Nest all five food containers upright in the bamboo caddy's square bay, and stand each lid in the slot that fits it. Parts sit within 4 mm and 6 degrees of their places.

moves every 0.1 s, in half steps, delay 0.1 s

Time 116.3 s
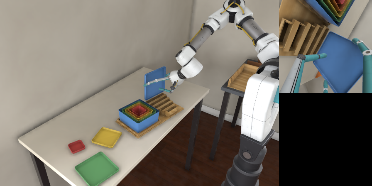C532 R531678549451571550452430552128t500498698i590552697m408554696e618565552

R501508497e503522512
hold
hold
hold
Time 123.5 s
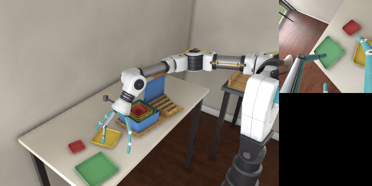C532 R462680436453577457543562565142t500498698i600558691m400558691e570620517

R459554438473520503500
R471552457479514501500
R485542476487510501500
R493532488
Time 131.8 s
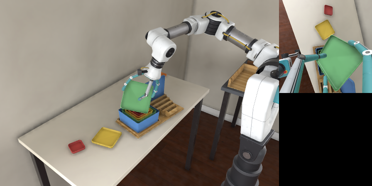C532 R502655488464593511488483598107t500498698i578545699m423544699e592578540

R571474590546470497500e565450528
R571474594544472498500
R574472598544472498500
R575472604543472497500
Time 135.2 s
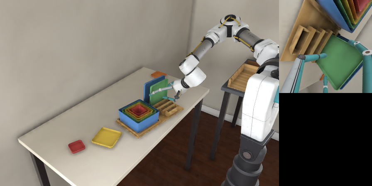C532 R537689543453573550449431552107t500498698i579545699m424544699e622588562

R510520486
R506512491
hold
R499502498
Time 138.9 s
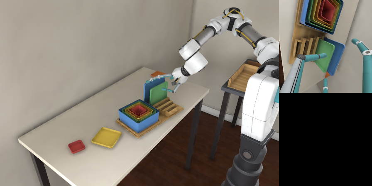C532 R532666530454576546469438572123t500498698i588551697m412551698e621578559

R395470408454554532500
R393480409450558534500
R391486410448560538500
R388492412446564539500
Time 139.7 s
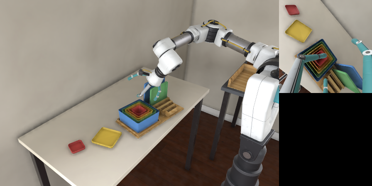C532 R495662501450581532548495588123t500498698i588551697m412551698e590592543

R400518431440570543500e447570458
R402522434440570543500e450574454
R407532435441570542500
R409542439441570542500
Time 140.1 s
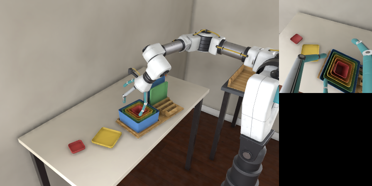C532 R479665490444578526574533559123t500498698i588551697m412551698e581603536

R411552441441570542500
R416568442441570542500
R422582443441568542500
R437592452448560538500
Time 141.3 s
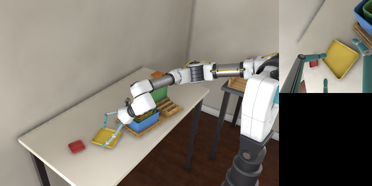C532 R458693476431568526563573475123t500498698i588551697m412551698e574635518

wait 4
R502498499
hold
hold
R502498499i494497501m504497500
hold
Ri494496501m505497501
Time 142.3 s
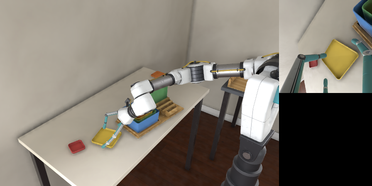C532 R458694477431568526563573475121t500498698i586550698m414550698e574635518

Ri493496501m507496501
Ri493496501m507496501
Ri493496501m507496501
Ri493496500m507496500
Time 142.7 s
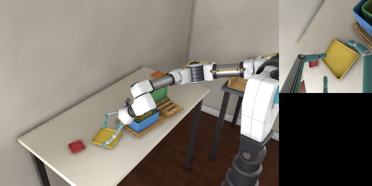C532 R458694477431568526563573475105t500498698i575544699m423544699e574635518

Ri494496500m507496500
Ri496498500m506497500
hold
hold
R500506500
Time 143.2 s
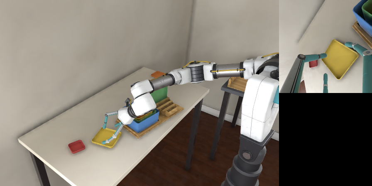C532 R458694477431568526563573475093t500498698i568540700m432539700e574635518

R501512502
R501524502
R503528501502500499500
R503530501
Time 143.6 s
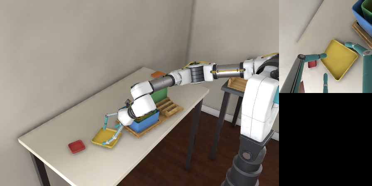C532 R458696477431568526563573476093t500498698i568540700m432539700e574636518

R502526499
R502520499
R501514497
R501508497
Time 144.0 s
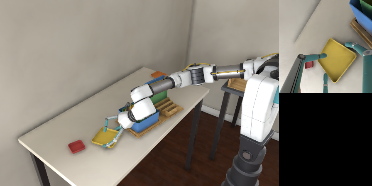C532 R458700477432568526564573476093t500498698i568540700m432539700e575638517

hold
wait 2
Ri494496500m506497500
hold
hold
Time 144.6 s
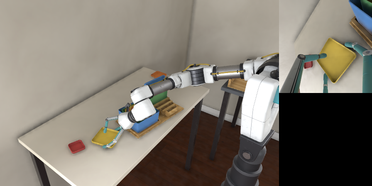C532 R458701477432568526564573476089t500498698i566538700m434538699e575639517

Ri493497500m506497500
Ri489497500m509496500
Ri487497500m512495501
Ri485498500m515496501
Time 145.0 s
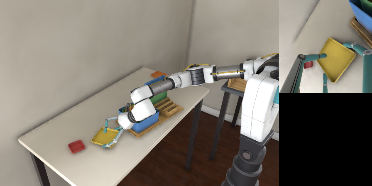C532 R458701477432568526564573476087t500498698i565536699m435536699e575639517

Ri484498501m518497502
Ri482499502m521498502
hold
hold
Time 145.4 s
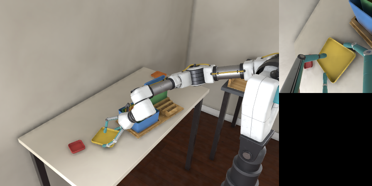C532 R458701477432568526564573476087t500498698i565537699m436536699e575639517

hold
R501488497
R501476497
R501460497
R502450499
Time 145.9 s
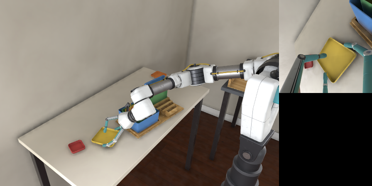C532 R458700477432568526564573476087t500498698i565537699m436536699e575638517

R502450499
R500458500
R502474499
hold
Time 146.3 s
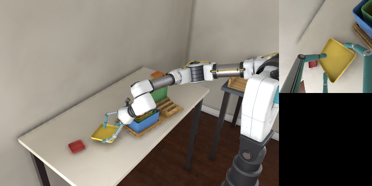C532 R458693477432568526564573476087t500498698i565538699m436536699e574635518

hold
R501496497
hold
hold
hold
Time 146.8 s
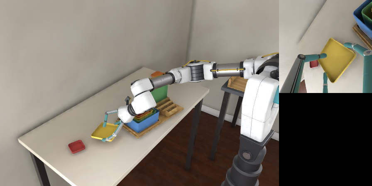C532 R458691477432568526564573476087t500498698i565538699m436536699e574634519

R502480499503496498500
R506460501508490495500
R519434512519478486500
R535418523529464479500
R553410535541450472500
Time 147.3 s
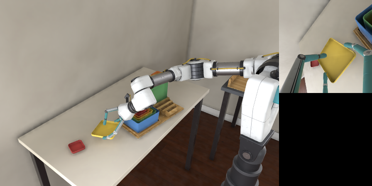C532 R459687478432569526567572482087t500498698i565538699m436536699e574631520

R568410544551440465500
R578418548558434461500
R583428549559430458500
R585440548560430457500
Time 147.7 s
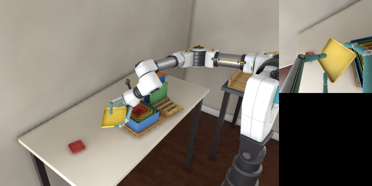C532 R469674484437573525577560521087t500498698i565538699m436536699e577616530

R588450549560430457500
R590456549560430457500
R591462551560430457500
R595466553560430457500
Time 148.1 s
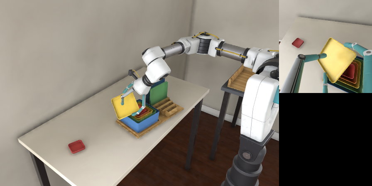C532 R485665493445579527568523570087t500498698i565538699m436536699e586598540

R597470557560430457500
R602472561560430457500
R605472566560430457500
R609474571560430457500
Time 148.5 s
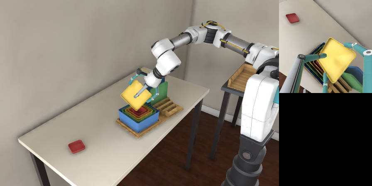C532 R498661502450580533541489590087t500498698i565538699m436536699e592590545

R612476576560432457500
R611478579557434459500
R612480583555438460500
R610484584550442464500
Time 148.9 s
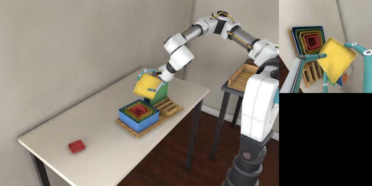C532 R516657515453578541500453589087t500498698i565537699m436536699e605579551

R609490587547446466500e616460538
R604506586544450468500e618470537
R596528581541456472500
R571566557529466479500
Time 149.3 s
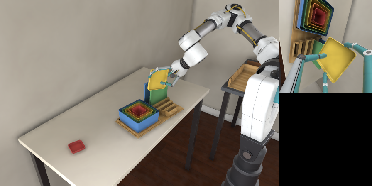C532 R533655530454575547465435568087t500498698i565537699m436536699e623572558

R542598533519478486500
R518614510
R504614500
R501596494
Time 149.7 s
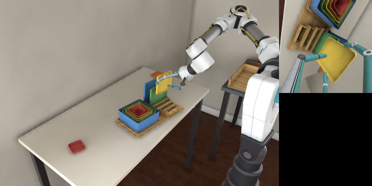C532 R542670538453573550449431552087t500498698i565537699m436536699e627580562

R501576494
R501554497
R501536497
hold
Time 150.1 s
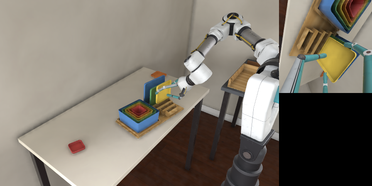C532 R542683538453573550448431551087t500498698i565537699m436536699e623587562

hold
hold
hold
R499504498
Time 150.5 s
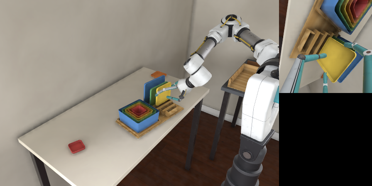C532 R542685538453573550448431551087t500498698i565537699m436536699e623587562

R499508498
R499516498
R499522498
R501532497
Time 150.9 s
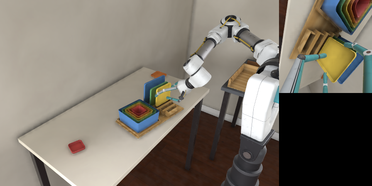C532 R542686538453573550448431551087t500498698i565537699m436536699e623588562

R501540497
R505540492501500502500
R507536489
R509528487
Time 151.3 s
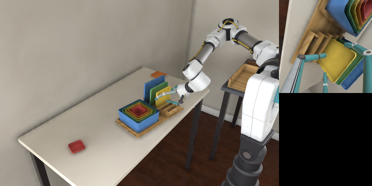C532 R542693538453573550449431551087t500498698i565537699m436536699e621592562

R507520489
hold
R503504493
R499502498
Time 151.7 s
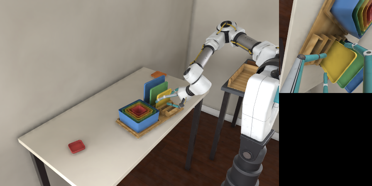C532 R543696537453572551449431551088t500498698i565539699m436538699e620596562

R497500502
R493500504
R492500505i495493501m504496500
Ri493490501m505495500
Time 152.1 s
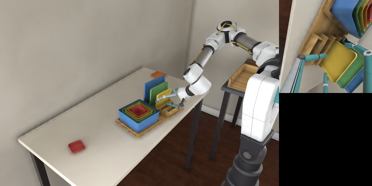C532 R543696537453572551449431551088t500498698i565539699m436538699e620596562

Ri491487502m508493501
Ri487490502m511493501
Ri485494502m514495502
Ri483500502m517497502
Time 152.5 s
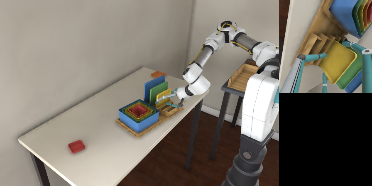C532 R542696538453572551449431551085t500498698i564531700m435534699e620596562

hold
R499498498
R501492497i497504499m504501500
R501482497i495506499m506501501e507486500
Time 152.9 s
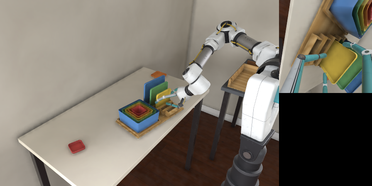C532 R542696538453572551449431551086t500498698i564533700m435535699e620596562

R501472497i493507499m509502501e511478503
R501462497i489504500m512501502
R501458497i487499501m514499502
R499456498i484494502m517496502
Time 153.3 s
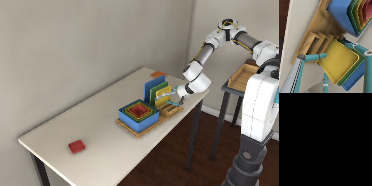C532 R542692538453572550449431551090t500498698i565541698m435539699e620593562

R501462497
R501468497
R501476497
R499482498
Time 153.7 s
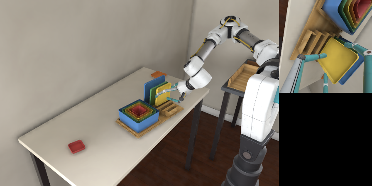C532 R542687538453572550449431551088t500498698i565538699m436538700e622589562

hold
hold
hold
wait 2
R500506496501502497500
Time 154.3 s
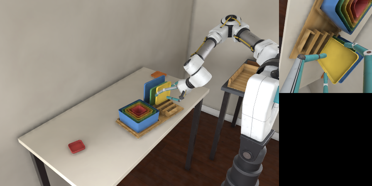C532 R542685538453572550449431551088t500498698i565538699m436538700e623588562

R500514496501502494500
R500520496500502493500
R500524496
R500532496
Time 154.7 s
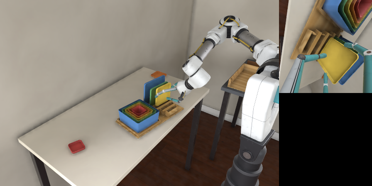C532 R542687538455574551448432552088t500498698i565538699m436538700e621589562

R500540496500500500500
R503542493
R507536489
R509528487
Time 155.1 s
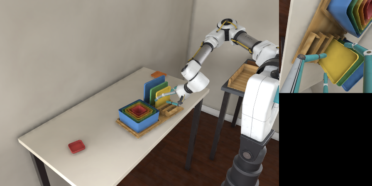C532 R543695537456574551447433552088t500498698i565538699m436538700e619594562

R509520487
hold
hold
R499502498
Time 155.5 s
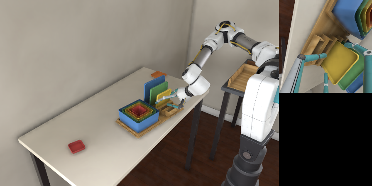C532 R543697536455574551448432552089t500498698i565539699m436540700e618596562

R497500502
R493500504
R493500507
hold
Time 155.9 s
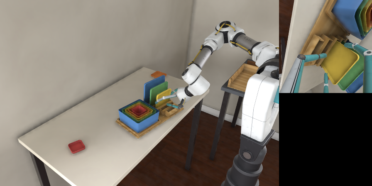C532 R543697537455573551448432552089t500498698i565539699m436540700e618596562

hold
hold
hold
Ri507504500m493504500
hold
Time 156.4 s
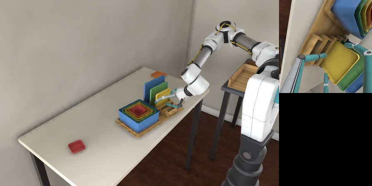C532 R542697537455573551448432552090t500498698i566540699m435541700e618596562

Ri507504500m493504500
Ri506503500m492503500
Ri505502501m495501500
Ri503500501m497499500
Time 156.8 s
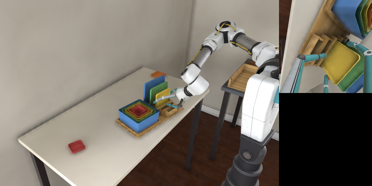C532 R543697537456574551447433552105t500498698i575545699m425545700e618596562

hold
Ri499499500
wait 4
R500498496
hold
hold
R509490485
R521476473
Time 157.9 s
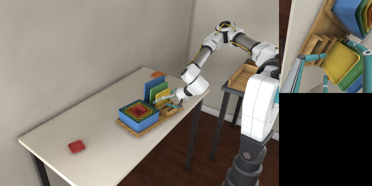C532 R543697537456574551447433552105t500498698i575544700m424544700e618596562

R523448469e507466496
R521420473e518446498
R513390483e531424497
R506370491498502501500
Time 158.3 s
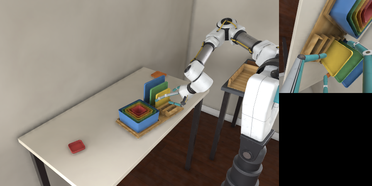C532 R546689533455574551447433552105t500498698i575544700m424544700e618592561

R500358507493512507500
R494360525484524515500
R490380559474538526500
R485406592465550534500
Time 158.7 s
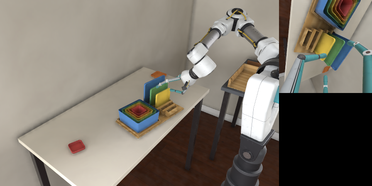C532 R546668535456574550455433559105t500498698i575544700m424544700e627579561

R481438620457558541500
R480460638453566546500
R479480643451570550500e607552523
R480490645449574554500
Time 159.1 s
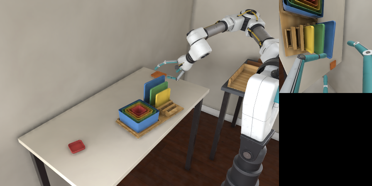C532 R542658556455576547498447585105t500498698i575544700m424544700e649583567

R480498645449574554500
R481506642449574554500
R481510642449574554500
R483514641447574555500
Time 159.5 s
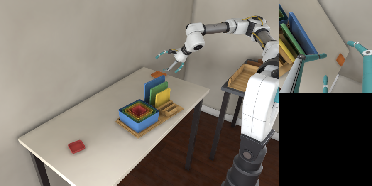C532 R539658576452576544539474588105t500498698i575544700m424544700e658590568

R486518643447576555500
R491522643449576554500e525546503
R494528644448574552500e511544503
R495532642449574551500
